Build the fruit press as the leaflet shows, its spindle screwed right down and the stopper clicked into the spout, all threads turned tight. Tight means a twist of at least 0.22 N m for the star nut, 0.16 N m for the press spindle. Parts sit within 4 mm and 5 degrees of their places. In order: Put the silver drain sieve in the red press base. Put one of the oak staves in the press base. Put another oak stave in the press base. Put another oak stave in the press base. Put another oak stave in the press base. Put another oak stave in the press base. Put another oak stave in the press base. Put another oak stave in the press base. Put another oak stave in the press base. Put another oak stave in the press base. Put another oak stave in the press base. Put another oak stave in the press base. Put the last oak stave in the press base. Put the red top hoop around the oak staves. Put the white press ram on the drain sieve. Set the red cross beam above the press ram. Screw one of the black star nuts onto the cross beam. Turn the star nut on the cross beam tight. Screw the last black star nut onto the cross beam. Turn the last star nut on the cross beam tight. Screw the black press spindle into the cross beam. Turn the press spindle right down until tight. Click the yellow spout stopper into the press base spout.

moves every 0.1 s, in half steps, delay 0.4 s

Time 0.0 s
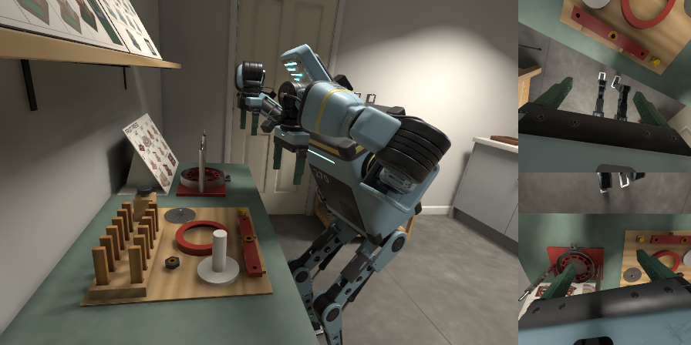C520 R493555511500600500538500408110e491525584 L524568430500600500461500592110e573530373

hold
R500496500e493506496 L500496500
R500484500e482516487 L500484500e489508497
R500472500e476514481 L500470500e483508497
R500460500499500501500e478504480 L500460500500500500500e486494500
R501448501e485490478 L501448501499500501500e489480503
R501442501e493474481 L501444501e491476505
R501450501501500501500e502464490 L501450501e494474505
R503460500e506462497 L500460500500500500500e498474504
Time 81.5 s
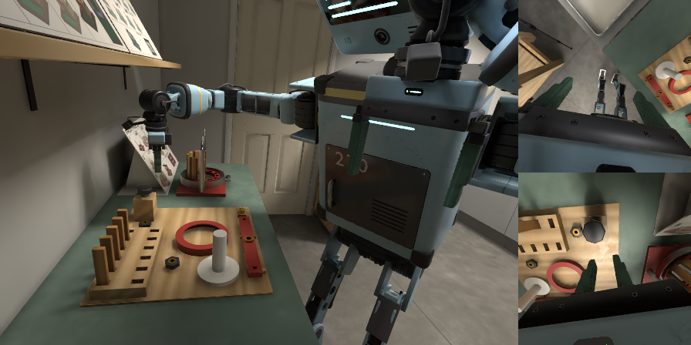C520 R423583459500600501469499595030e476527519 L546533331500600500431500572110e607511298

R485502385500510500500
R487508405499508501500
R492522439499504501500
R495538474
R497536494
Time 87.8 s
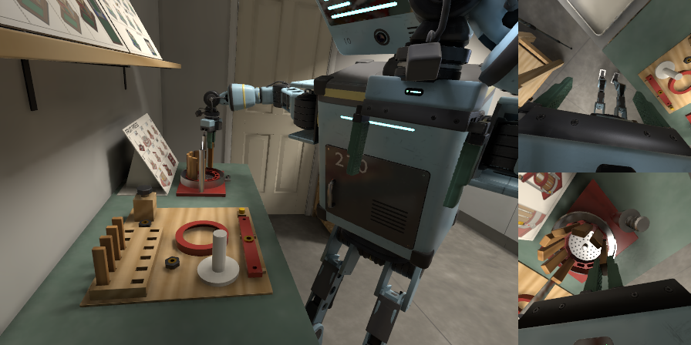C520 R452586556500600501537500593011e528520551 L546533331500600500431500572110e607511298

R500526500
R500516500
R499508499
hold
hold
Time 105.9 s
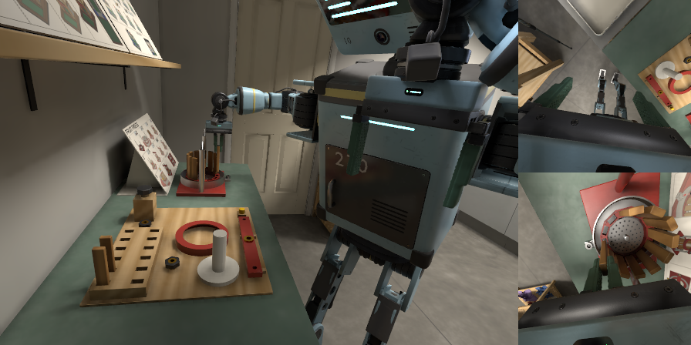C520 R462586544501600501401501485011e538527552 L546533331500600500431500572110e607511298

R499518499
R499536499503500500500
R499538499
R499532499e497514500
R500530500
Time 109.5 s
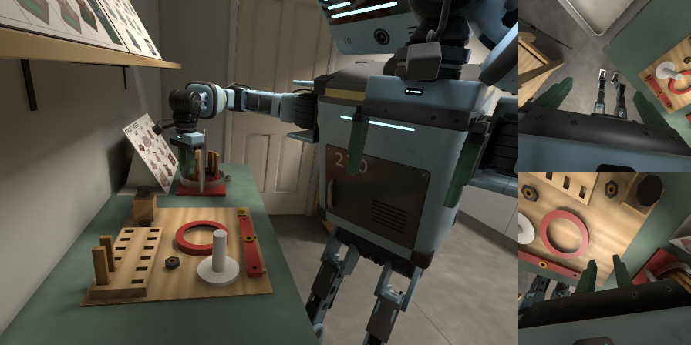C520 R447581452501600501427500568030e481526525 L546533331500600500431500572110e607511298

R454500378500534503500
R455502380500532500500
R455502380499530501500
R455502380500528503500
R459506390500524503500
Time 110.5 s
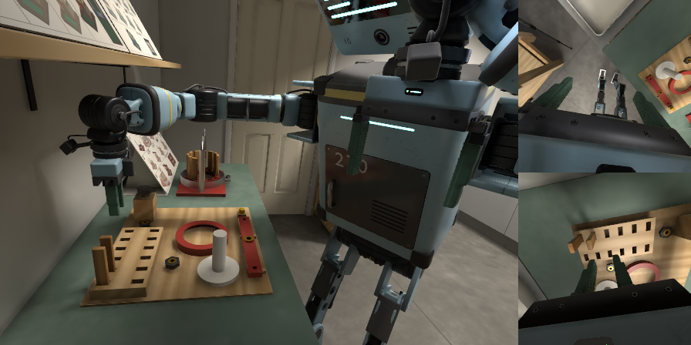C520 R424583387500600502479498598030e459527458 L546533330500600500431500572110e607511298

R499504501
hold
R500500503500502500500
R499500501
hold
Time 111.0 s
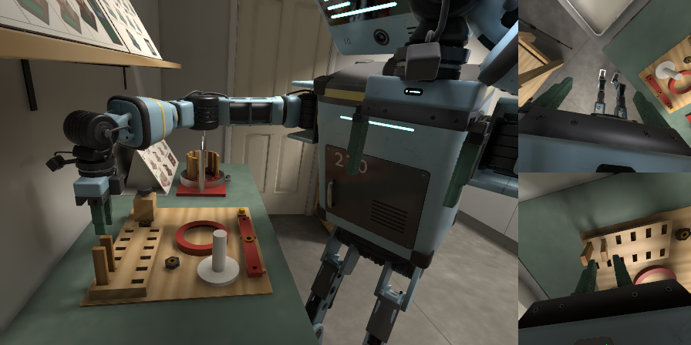C520 R421590382500600501483499598030e462530447 L546533331500600500431500572110e607511298

hold
R500522500
R499546499497500500500
R499554499
R499544499
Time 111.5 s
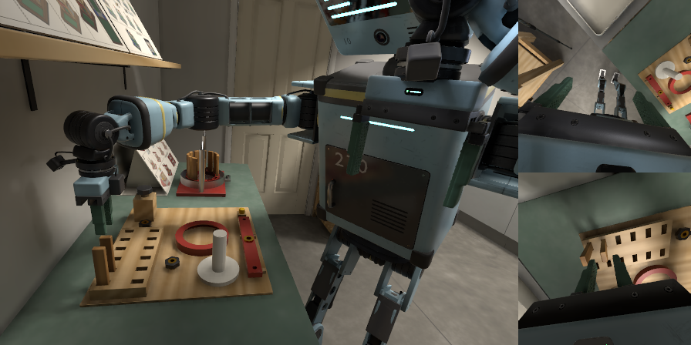C520 R421590382500600501483499599030e462530447 L546533331500600500431500572110e607511298

R500526500
hold
hold
R500500500500500500470
hold
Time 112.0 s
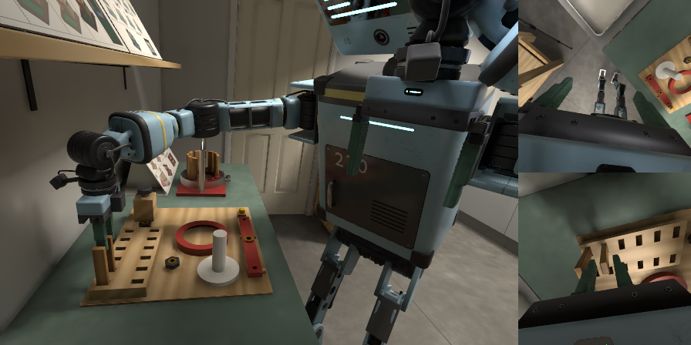C520 R421601382500600500483500599030e462535446 L546533331500600500431500572110e607511298

R500500500
hold
R500494500
R500462500
R501432504
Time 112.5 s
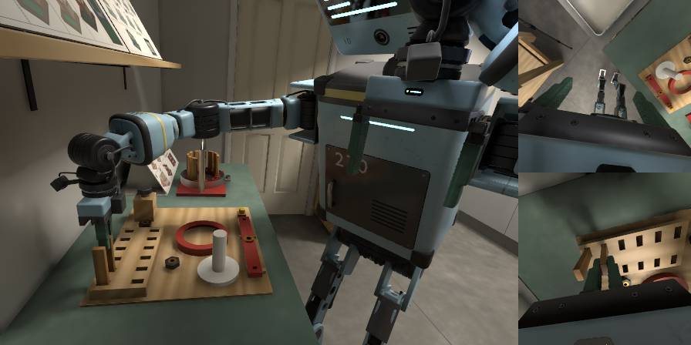C520 R421601382500600500483500599011e462536446 L546533331500600500431500572110e607511298

R509434524500496500500
R520456550500492500500
R529474583500488500500e486480604
R537486609501484499500
R543492621501480499500
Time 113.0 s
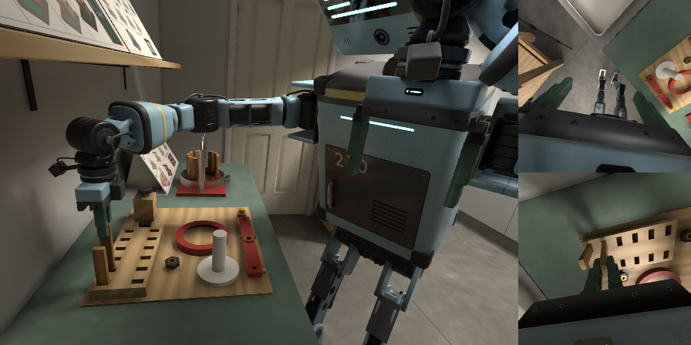C520 R421591383499600500483500599011e461532448 L546533331500600500431500572110e607511298

R547496626500478497500
R549492627500476497500
R549492627501474499500
R546492627501474499500
R546494627500474497500
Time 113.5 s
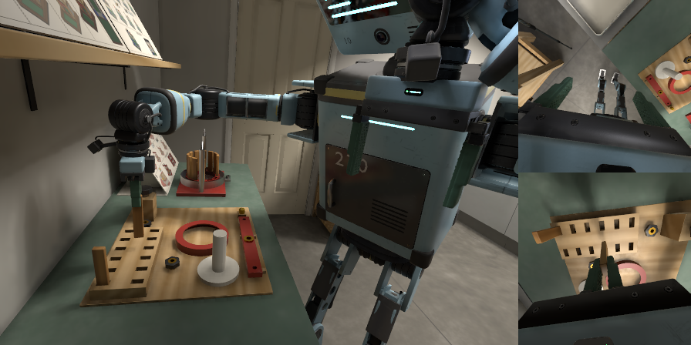C520 R431586409498600500469500595011e459528476 L546533331500600500431500572110e608511298

R547494626500472497500
R547492626501472499500
R546492627501472499500
R546492627501470499500e603496598
R545492626501472499500e609502584
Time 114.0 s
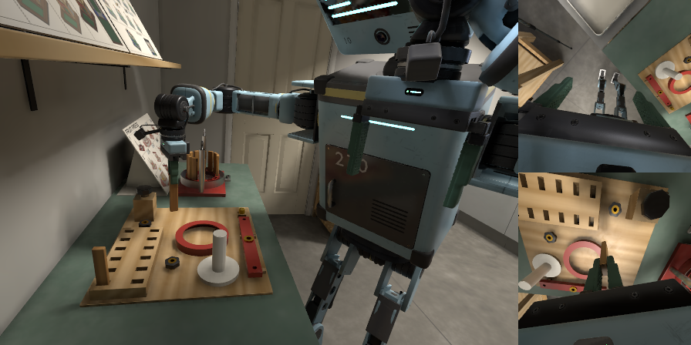C520 R443583443499600499447500585011e471527512 L546533331500600500431500572110e608511298

R546494624499472499500e618500573
R546494624500472497500e621498561
R543490624500474500500e623498549
R539492626500476500500e623498537
R530494628500476500500e610498523
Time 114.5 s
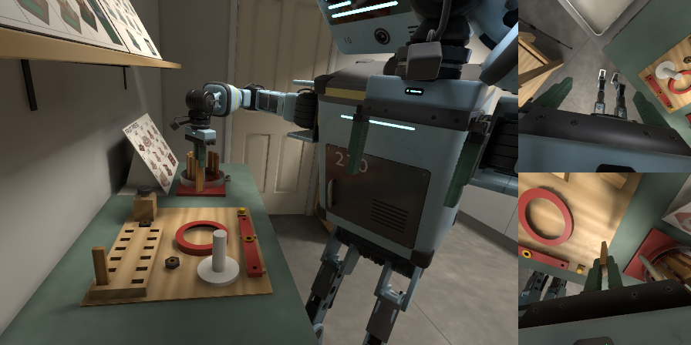C520 R456581478500600500426500568011e497525539 L546534331500600500431500572110e608510298

R509496629501478499500e580498512
R487498626503480500500e547500506
R474506610501482501500e518500502
R469516587500486500500e500502500
R477530552e492506500
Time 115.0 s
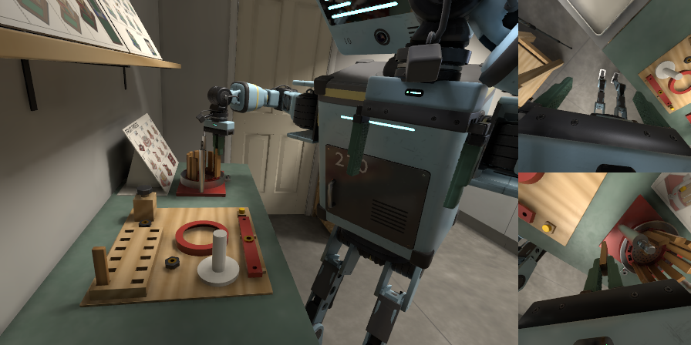C520 R466579512500600499413501548011e530525551 L546533331500600500431500572110e607511298

R490540518501496501500e493510498
R496530501
hold
hold
hold
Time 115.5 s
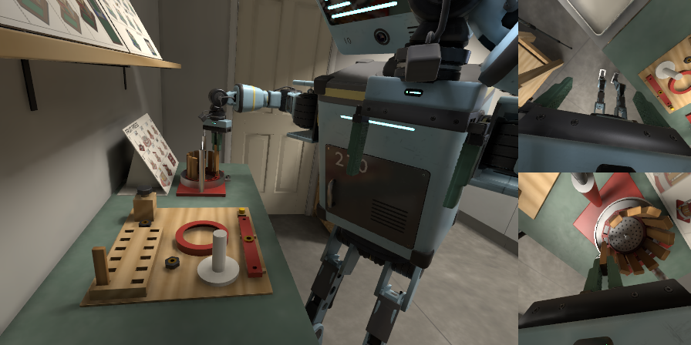C520 R461583535501600500407501538011e536526552 L546533331500600500431500572110e607511298

R499516499509500497500
R499532499514500495500
R499536499510500496500
R499532499
R501532501e497512500
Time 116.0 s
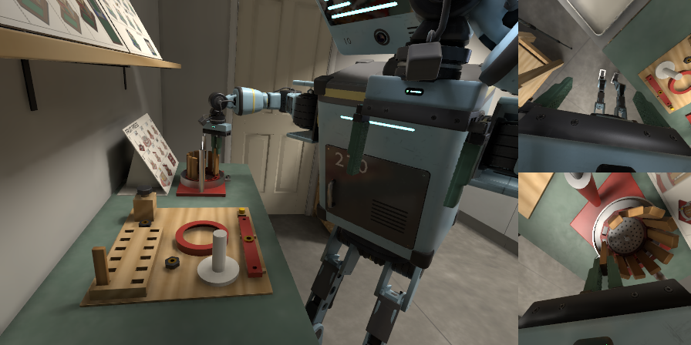C520 R461586535500600501407500537011e536526552 L546533331500600500431500572110e607511298

R503542503
R501542504
hold
hold
hold
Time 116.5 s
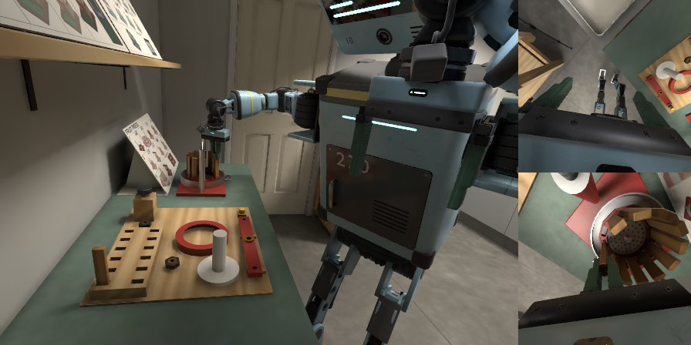C520 R460591534502600508407499537011e532526551 L547533330500600500431500572110e607511298

R503506506
R501492507
R503476506
R501462501
R503462500e503496500
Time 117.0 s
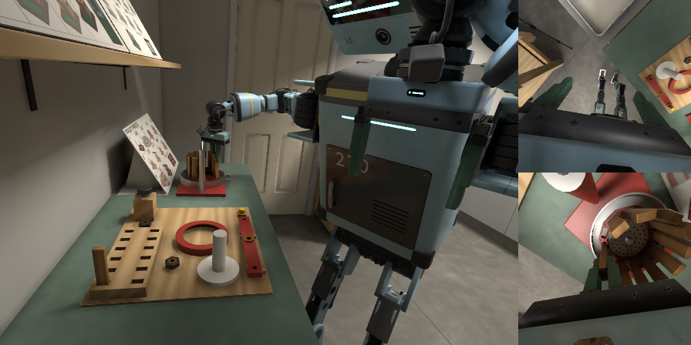C520 R460594534502600507407499537011e532527551 L547534330500600500431500572110e607511298

R500468500e503500500
R500482500
hold
R500500500
hold
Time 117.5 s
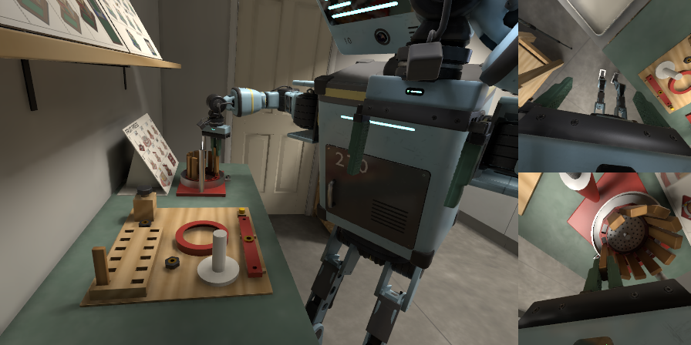C520 R461587535503600507407500537011e533525552 L546533330500600500431500572110e607511298

hold
R497508497491500503500
R495514494484500507500
R496510496487500507500
hold
hold
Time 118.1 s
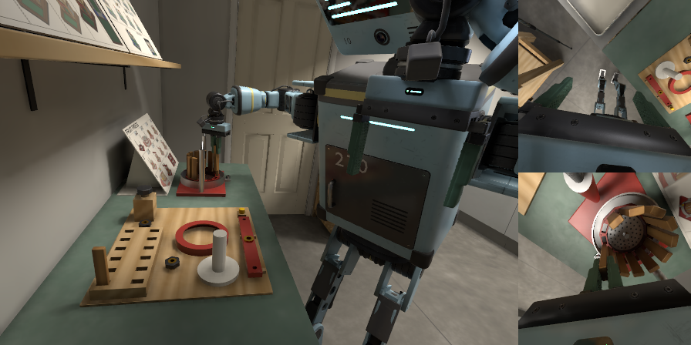C520 R461586535502600506407500537011e533525551 L546533331500600500431500572110e607511298

hold
R500518500
R500536500
R500540500e497512500
R500534500e497514500
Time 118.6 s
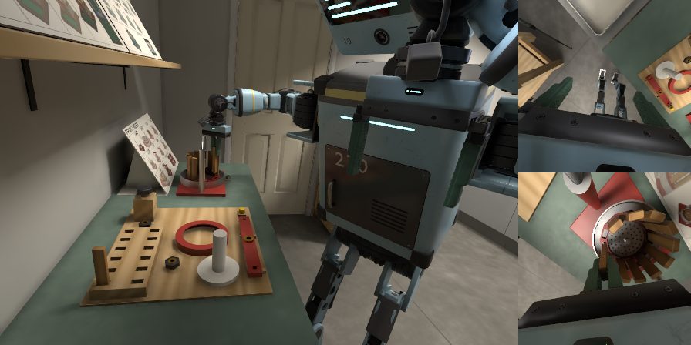C520 R460587534499600499407500537011e536527552 L546533331500600500431500572110e607511298

R501530499e497510500
R500528500e496510498
R499516499e496504498
hold
hold
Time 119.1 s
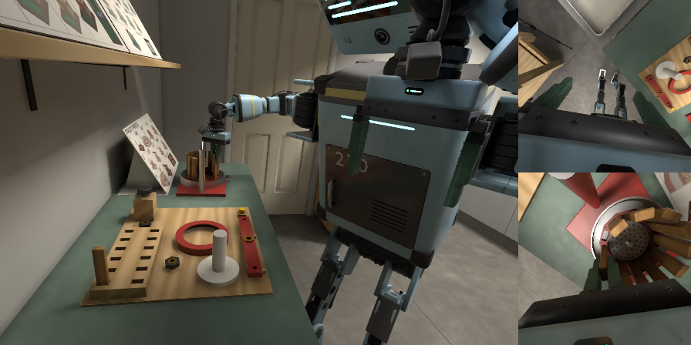C520 R460596534499600499407500537011e535529552 L546533331500600500431500572110e607510298

hold
R500500500499500501519
hold
hold
hold
R500496500
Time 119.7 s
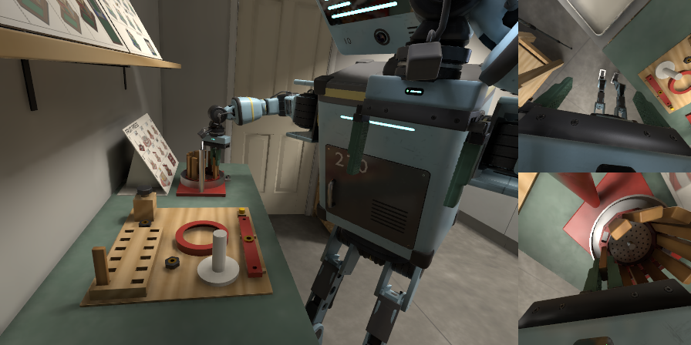C520 R460599534499600499407500537011e534530551 L546533331500600500431500572110e607511298

R500470500
R503444497
R509428483501504499500e510486502
R517428462501510499500e510488502
R526450429500514500500e503490500
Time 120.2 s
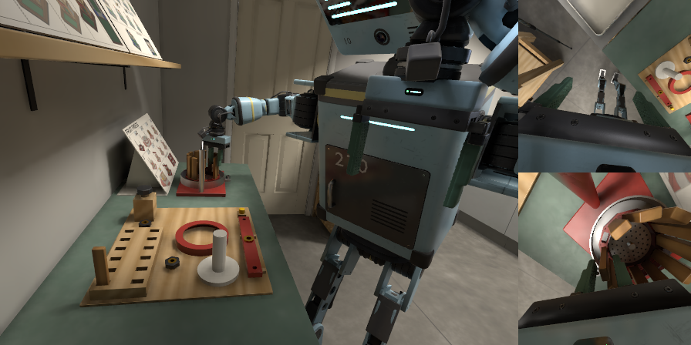C520 R460599534499600499407499537030e535530551 L546533331500600500431500572110e607511298

R531478399500516500500e492494500
R519494380500518497500e460498496
R499498374500520497500e424500489
R479502374499520499500e399502480
R467500375500522500500e385500471
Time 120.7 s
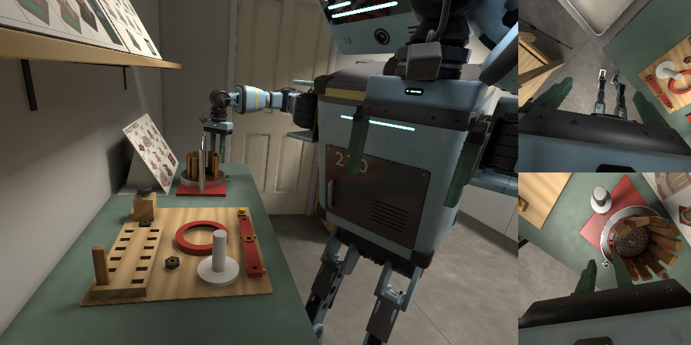C520 R464582526499600499410499543030e537526552 L546533331500600500431500572110e607511298

R462502376500524500500e375500456
R462500376500524500500e376500441
R461500377500526500500
R461500377499526499500
R460498376497526500500
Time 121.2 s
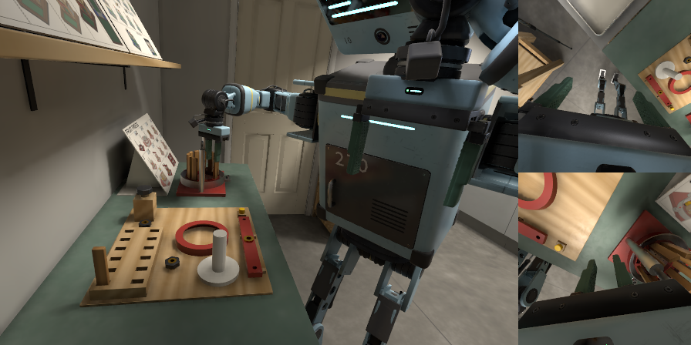C520 R462582492499600500419499559030e515526548 L546533331500600500431500572110e607510298

R460500376500526500500
R460500376500526500500e412498393
R461500377500526500500
R460498379500524503500
R461502377500524500500
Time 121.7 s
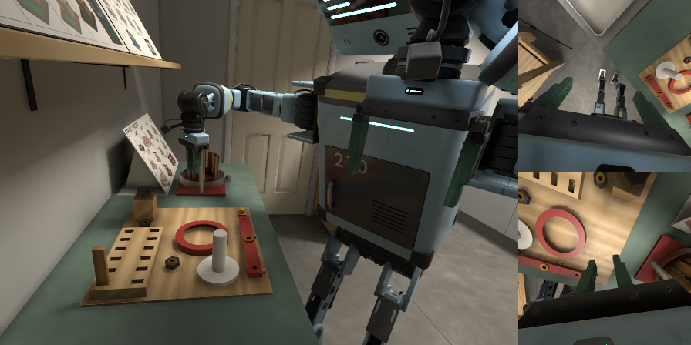C520 R452582461500600500434500575030e483526528 L546533331500600500431500572110e607511297

R460500376499524501500
R460500376499522501500e468496376
R458500377499522501500
R458500377499520501500
R459500381500518500500
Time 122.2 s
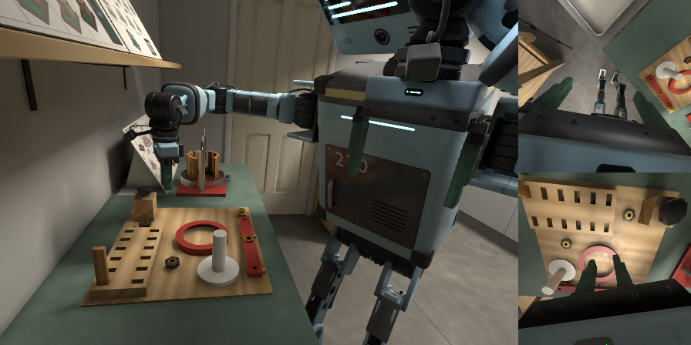C520 R440582424500600501456499590030e464526496 L546533331500600500431500572110e607511298

R462502387501516501500
R466508400500514503500
R471516417499510501500
R480528450499506501500
R489540483499504501500
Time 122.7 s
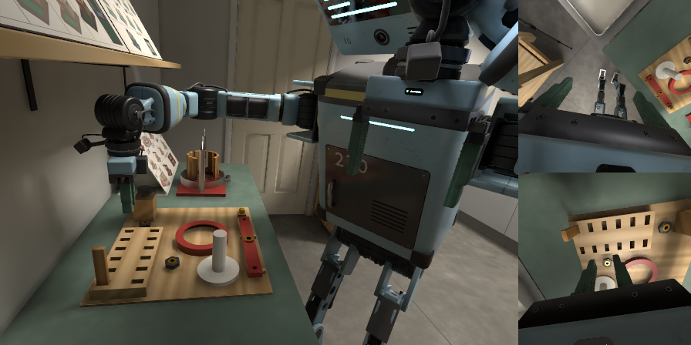C520 R429582390501600501475500597030e459526460 L546533331500600500431500572110e607511298

R492532500
hold
R499500501
R500500500
R500502500
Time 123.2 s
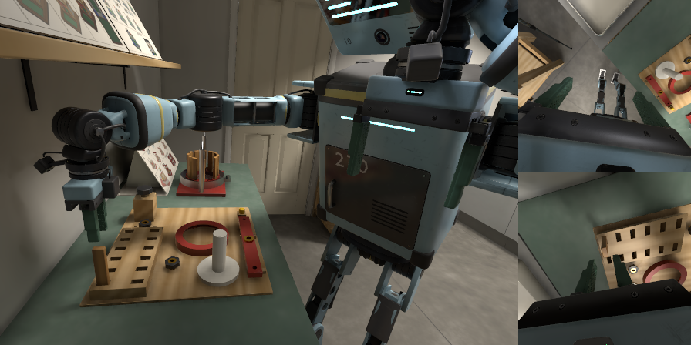C520 R424588371500600501483499599030e465529436 L546533330500600500431500572110e607511298

R499518501
R497540500500500503500
R499552499
R499548499
R500530500
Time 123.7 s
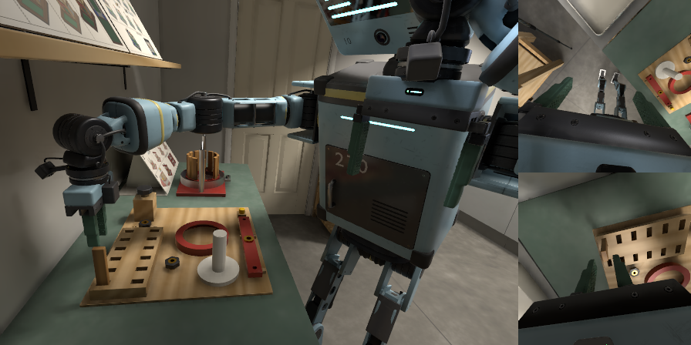C520 R423590372500600500483500599030e465530436 L546533331500600500431500572110e607511298

R500512500
hold
hold
R500500500500500500470
hold
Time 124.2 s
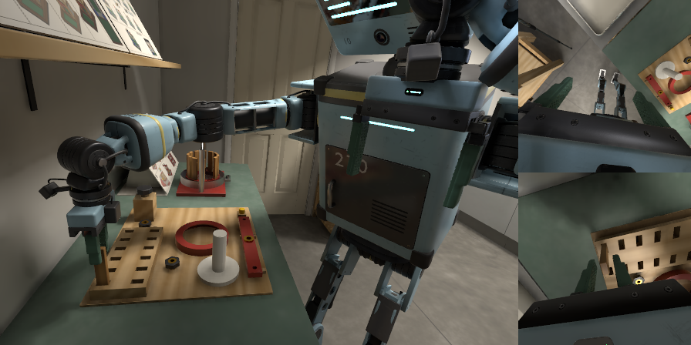C520 R423601372499600500483499599030e466535435 L546533331500600500431500572110e607511298

hold
hold
hold
R500490500
R500478500
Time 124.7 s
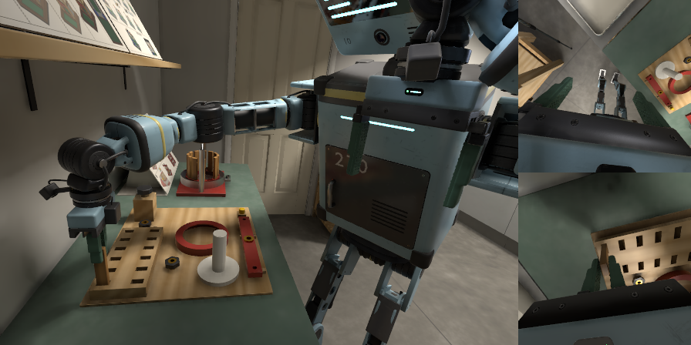C520 R423601372499600500483499599016e466535435 L546533331500600500431500572110e607511298

R500460500
R501448501
R508448520
R516458546500498500500
R523474577500494497500
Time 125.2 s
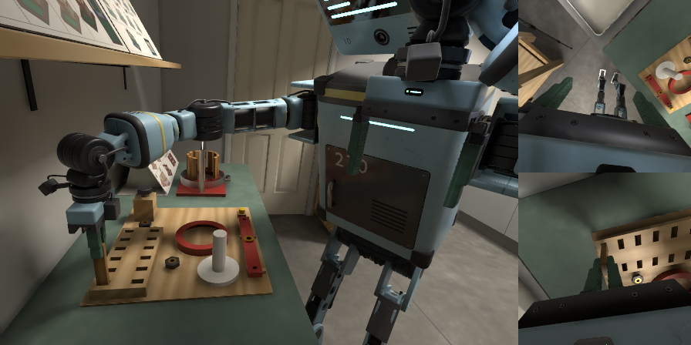C520 R423598372499600500483499599011e466534435 L546533331500600500431500572110e607511298

R530486596500492497500
R534492608501492499500
R539492620501492499500e495488634
R543492627500490497500
R544494631500488497500
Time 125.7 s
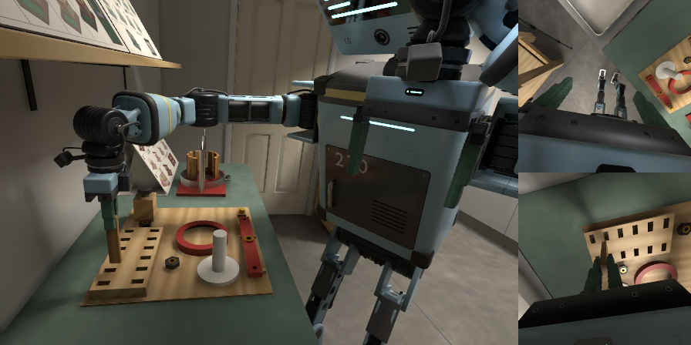C520 R427587383499600500480500598011e461529450 L546533331500600500431500572110e607511298

R543494633501486499500
R542494634501486499500
R543494633501486499500
R543492633501486499500
R543492633501486499500
